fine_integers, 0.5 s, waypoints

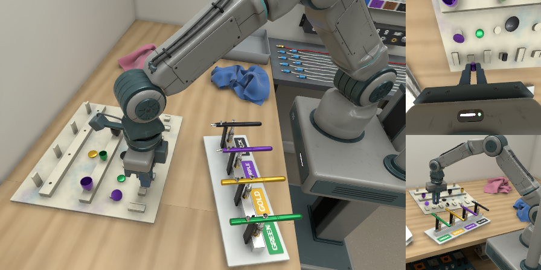R 566 323 858, 1 1 -100, 3 -100 -1, 12. Base. Camera 441 654 1341, 3 -72 -70, -99 -13 9
56569,32303,85810,-31314,-422,-90,1185,0,0,0

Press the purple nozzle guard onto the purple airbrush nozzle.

46823,26690,89981,-31126,-3182,-82,0,0,0,-2
